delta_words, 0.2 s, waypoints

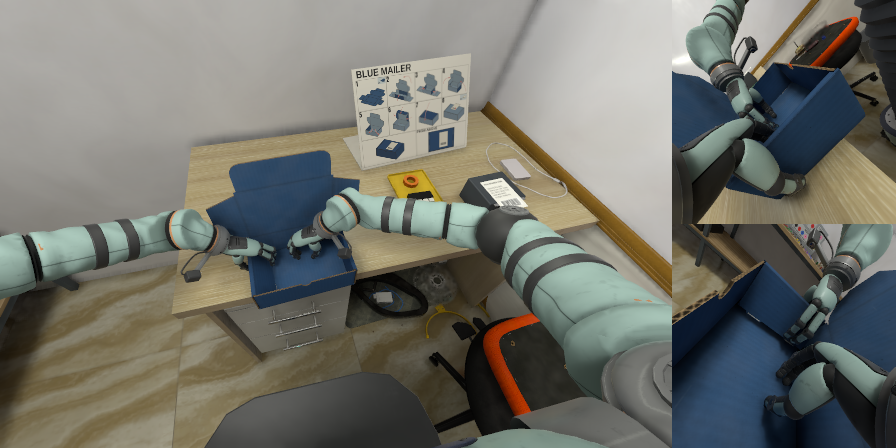R -65 605 356, 0 100 0, -100 0 4, 25, tips 13 20 104, 18 59 105, 4 58 105. L -182 595 321, 6 100 2, -96 6 -28, 45, tips 13 -17 105, 18 -76 106, 3 -75 106. Base. Head -12 47. Camera 620, 2 80 60, 100 -2 0

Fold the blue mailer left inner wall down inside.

R right 1 down 11 tipaway 0 open 1t500500501i500500500m500501500 L left 5 down 5 near 1 tipnear 1 tipleft 3 close 4t500495500i500499500m500501500 B500500500 E503499
